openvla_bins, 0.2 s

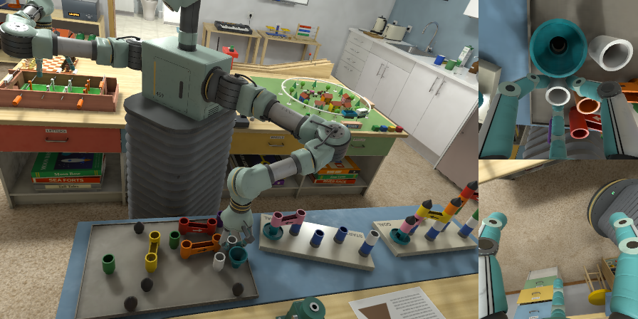R -790 -385 1279, -17 81 55, 85 41 -33, 142, tips 0 -82 147, 71 41 147, -71 41 147. L -24 254 937, -17 82 55, -61 35 -71, 26, tips 0 20 146, 18 -10 146, -18 -11 146. Base. Camera 777, 17 -82 -55

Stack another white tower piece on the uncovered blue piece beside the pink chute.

128 128 128 128 128 128 255 128 128 128 128 128 128 128 128 128 130 119 121 128 128 128 18 128 126 126 126 130 125 131 130 126 128 128 128
